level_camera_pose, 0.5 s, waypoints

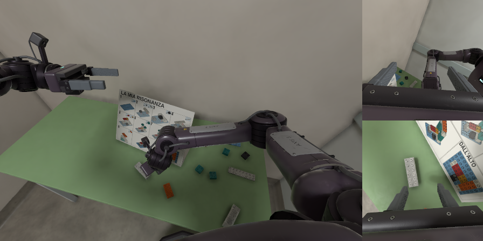R -126 645 304, -28 91 31, 74 0 67, 62. L -199 234 363, 100 7 7, 9 -30 -95, 110. Base. Head -16 48. Camera 751, 0 75 67, 100 0 0
R468661326472591531574500567062 L450558341600507507509470405110 B500500500 E500500

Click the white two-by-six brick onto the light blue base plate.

R455673328469591529568500573062
